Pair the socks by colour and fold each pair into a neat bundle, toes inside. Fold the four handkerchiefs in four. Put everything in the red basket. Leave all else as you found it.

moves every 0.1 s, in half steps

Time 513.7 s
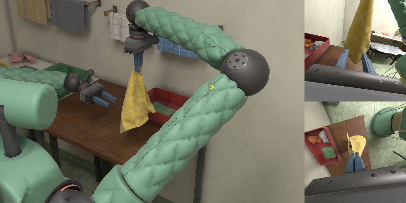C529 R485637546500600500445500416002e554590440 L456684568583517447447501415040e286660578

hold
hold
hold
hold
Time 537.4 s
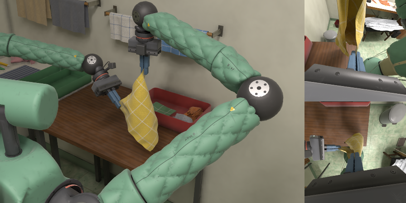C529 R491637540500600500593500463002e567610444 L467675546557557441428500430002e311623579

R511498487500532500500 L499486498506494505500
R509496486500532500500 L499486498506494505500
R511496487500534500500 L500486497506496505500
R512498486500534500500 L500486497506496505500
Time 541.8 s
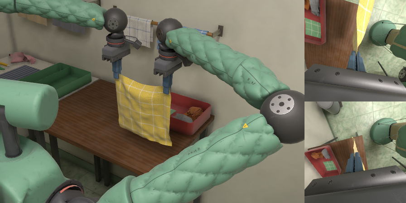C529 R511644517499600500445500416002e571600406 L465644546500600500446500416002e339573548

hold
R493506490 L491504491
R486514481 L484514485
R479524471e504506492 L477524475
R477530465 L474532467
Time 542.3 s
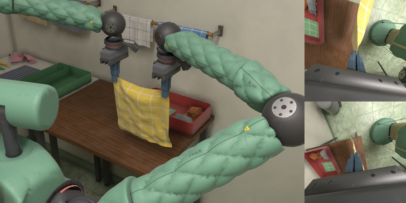C529 R509647514500600500445500416002e571601404 L462647544500600500447500415002e337573548

R474536460 L471536464
R475538462 L473538466
R476538463 L474538467
R476538463e507510493 L474540467
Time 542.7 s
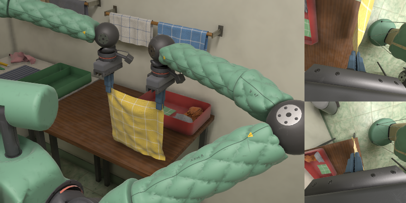C529 R504656506500600500445500416002e573604400 L457655537500600500447501416002e334574548

R476538463e506508491 L474540464
R476540463 L474540464
R474540464 L474540464
R473542463 L474542464
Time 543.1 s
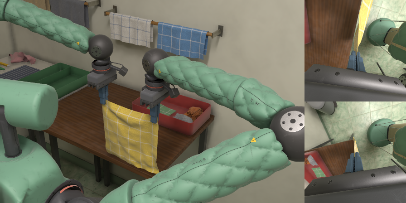C529 R500664498500600500445500416002e575606397 L452664529500600501446501416002e332574548

R472542461 L473542463
R474542464e505510496 L476542463
R479544471e504508502 L479544471
R486546481e506512508 L486548481498500501500
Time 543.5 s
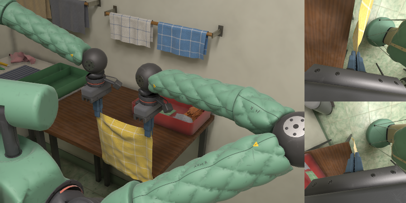C529 R496673492500600500445500416002e576608395 L448673523500600500446501416002e333573548

R493550493496500501500 L494552492497500502500
R498554501494500505500 L498556501495500504500
R502558506494500505500 L503558508492500503500
R504560509494500505500e512524531 L504558509492500503500e542520531
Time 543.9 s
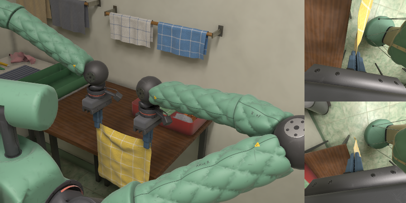C529 R495686491497600497446496416002e578612399 L448686522498600497446496416002e339576553

R504554512494500502500 L505554511495500504500
R507548513495500504500 L504548512495500504500
R510540517494500505500 L508542519492500503500
R514534522492502506500 L512536523491500504500
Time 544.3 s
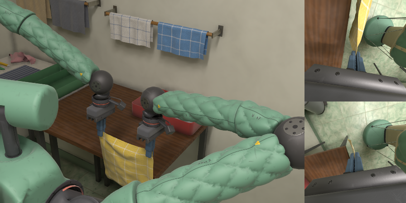C529 R497697494494600492446490417002e580617405 L450696525495600492447491416002e346580558

R518532532491500504500 L518532532490498507500
R523530538492500506500e505520541 L521530536492498506500
R526528543492500506500e503520545 L526526543492500506500
R527522544492500506500e505520541 L527522547491500504500
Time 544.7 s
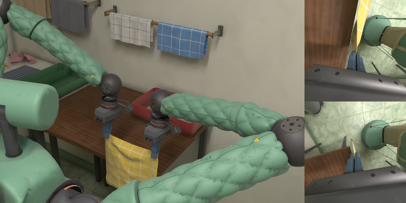C529 R502703502490598485446482418002e581620412 L455703533491599486448483417002e352586565

R530520548491500504500e504524549 L528520549491500504500
R528518549491500504500e502520548 L528518549491500504500
R528516546492500506500e500518547 L527516547492500506500
R528512546494500505500 L527512547494500505500
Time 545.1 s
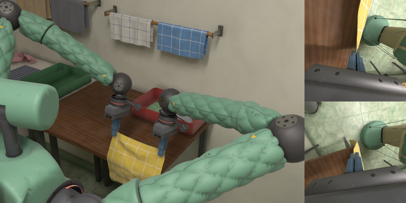C529 R508708512486597479447474419002e582624420 L461708543487597479448475418002e358594571

R528508546495500504500 L527510544495500504500
R528508546497500502500 L528508546497500502500
R528506546497500502500 L528506546497500502500
R528506546495500504500e493512545 L530506548495500504500
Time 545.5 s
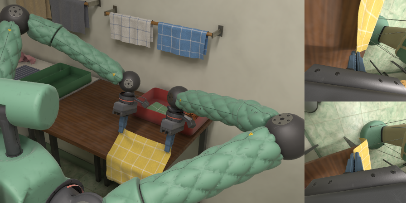C529 R515710521483595475448470420002e582627427 L467710553484596475449471419002e363599575

R530504548494500502500 L528506549495500504500
R530504548496500501500 L528504549496500501500
R530502548497500502500 L527502547496500501500
R528502546 L528502546
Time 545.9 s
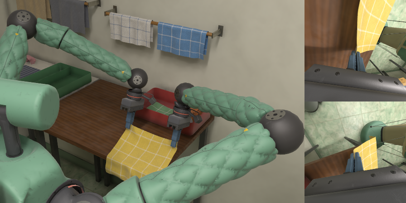C529 R521712531481594472449466421002e580629434 L474711563483594472450467420002e368604578

R528502546e490512547 L530502548
R530502548 L530502548
R531500549 L528502549
R531502549 L529500551
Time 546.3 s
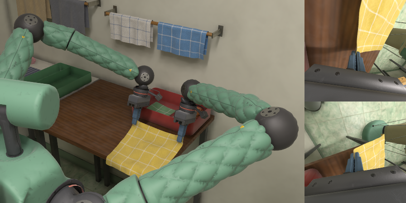C529 R528713541481594472449466421002e579630441 L480712573482594471450466420002e374608580

R531502549 L531500549e537546520
R530500548 L530500548e530558528
R530498548 L528502549500500500500e532554524
R528498546 L527500547
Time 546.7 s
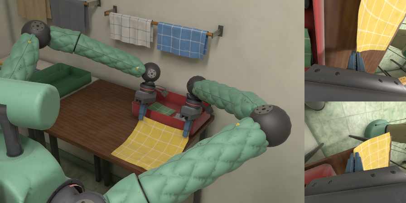C529 R535713552481594472449466421002e577632448 L487713584482594471450466420002e378616584

R524500537 L523498538
R517498527e487512539 L517496527
R507496513 L507498513
hold
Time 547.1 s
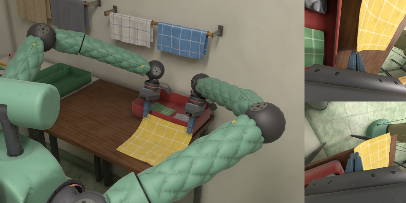C529 R539714558481594471449466421002e575633452 L491713590482594471450466421002e382618584

R499496498 L497496500
hold
hold
hold
hold
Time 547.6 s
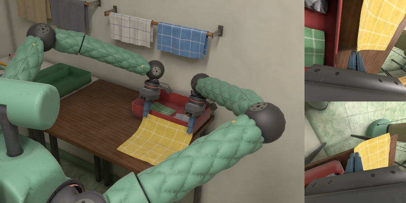C529 R539714558481594472449466421002e575633452 L491713590482594471450466420002e382618584

hold
Le511528512
L499496498e502550523
Le493570532
Le495578534
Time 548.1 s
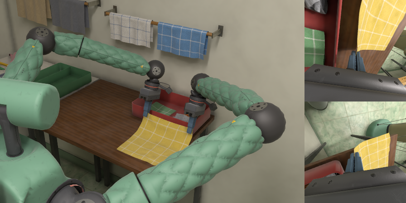C529 R539714558481594472449466421002e575633452 L491713590482594472450466420002e380624588

Le495578531
Le498578528
Le500582527
Le502578523
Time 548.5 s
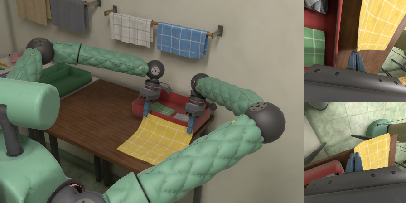C529 R539714558481594472449466421002e575633452 L491713590482594471450466420002e376638593

Le502578520
Le506578518
Le509580516
Le509578513
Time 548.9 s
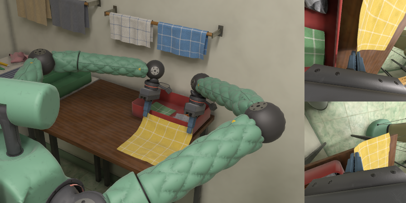C529 R539714558481594472449466421002e575633452 L491713590482594471450466420002e374652597

Le513578511
Le516578508
Le515582507
Le515580504
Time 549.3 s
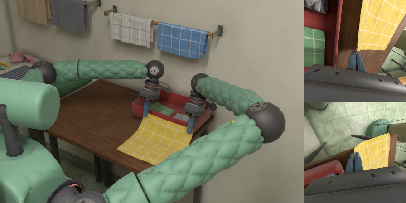C529 R539714558481594472449466421002e575633452 L491713590482594471450466420002e374667599

Re496512518 Le518576502
R498498497e496514515 L498498497e519570499
R494490492503500498500 L494492492503500498500e504536499
R488486484506500495500 L487488482508500494500e491500501
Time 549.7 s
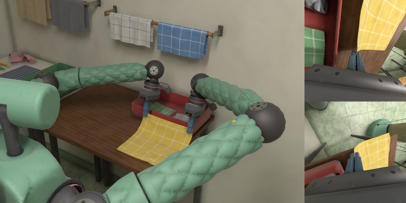C529 R538714558482594472449467421002e575632451 L490713590483594472450467420002e374678599

R482480471511500492500 L481480470514500492500e480482502
R476480463515500489500 L476478463516500491500
R474480460518500487500 L475482462517500490500
R473486463519500489500 L475488462516500488500
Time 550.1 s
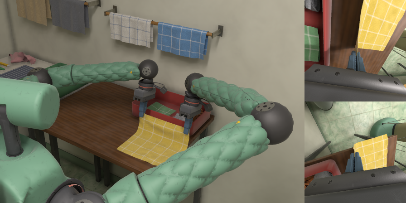C529 R534710551489598482447479418002e577627443 L486710583489598483448479417002e367674600

R473494463519500489500 L475494462516500488500
R475498462519500489500 L475496462517500490500
R474500460521500488500e506488464 L475500459519500489500
R474500460522500486500 L475502459519500489500
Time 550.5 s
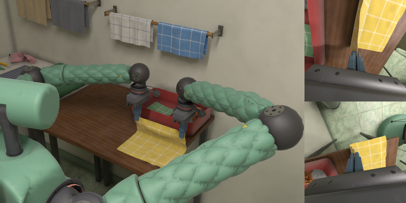C529 R529710544497600496446495416002e579624432 L481709575497600495447495415002e360672600

R472502458521500485500 L474504460516500488500
R474504460521502485500 L475504462516500488500
R473506463522500486500 L475506462516500488500
R474506464522500486500 L476508463517500490500
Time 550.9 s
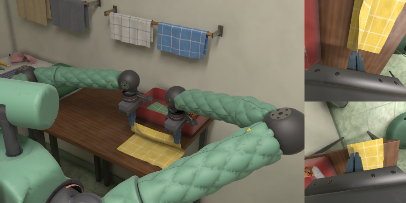C529 R524711535508599512446514417002e580622423 L476711567505600508447510416002e354672600

R482506471516500488500e499494486 L484508467516502491500e500562500
R489504481511500492500 L491504477513502493500e517620500
R491506487510500493500 L489508488510500493500e520642493
R491506487510500493500 L489506491510498493500e513604491
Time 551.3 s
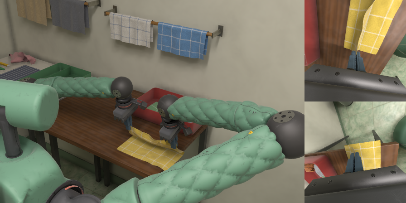C529 R521713531514596522447526419002e580620419 L474712562511598517447521418002e355690600

R489502485510500493500 L488504487513498493500e509576491
R485508479515500489500 L486508478519500489500e515590484
R480516472521500488500 L482516471525500484500e511606477
R478524469525500484500 L478526469529500482500e501604474
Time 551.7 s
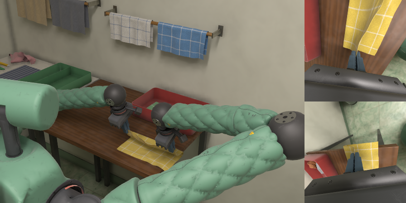C529 R518715527521592532449538423002e581620417 L471715558519594529450535421002e357708597

R479526468525500484500 L479528471530500483500e495584476
R501494509494500505500 L497500507500500500500
hold
hold
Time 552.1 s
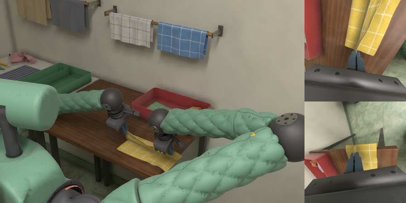C529 R518716526522591534450540424002e581620417 L470715558521592532451538422002e356710596

hold
hold
R497496500
L499498498
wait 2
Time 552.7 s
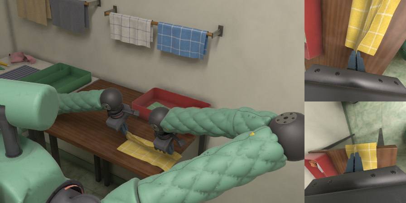C529 R518716526522591534450540424002e581620417 L470715558521592532451538422002e357709596

L499498498501506502500
L499498498502514503500
L497496500505520506500e492468506
L497494500507526510500e485448511
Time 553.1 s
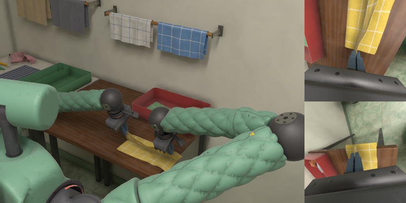C529 R518716526522591534450540424002e581620417 L470715558521592532442538428002e356707597

L497494500507530510500
L499498498505530511500
L499500498504524509500
L499498498504518505500
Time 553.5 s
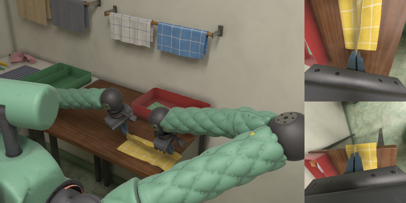C529 R518716526522591534450540424002e581620417 L470715558520592532427536443002e355701598

hold
hold
L499498498501500502500e501494502
L499498498e501494502
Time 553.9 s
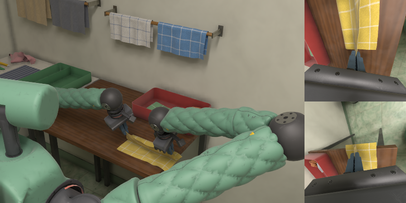C529 R518716526522591534450540424002e581620417 L470715558520592532425536445002e354700598

L499496498500500500500e502502499
hold
L497498500
hold
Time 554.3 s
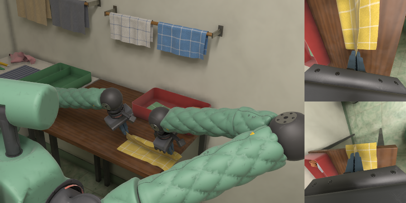C529 R518716526522591534450540424002e581620417 L470715558521592532425536445002e354700598

Le492478503
Le487450507
Le483438507
Le486440505
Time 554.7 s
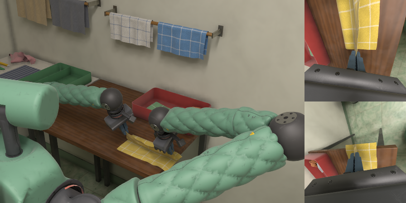C529 R518716526522591534450540424002e581620417 L470715558521592532425536445002e352691600

Le488440504
Le491442501
Le491440501
Le490442500
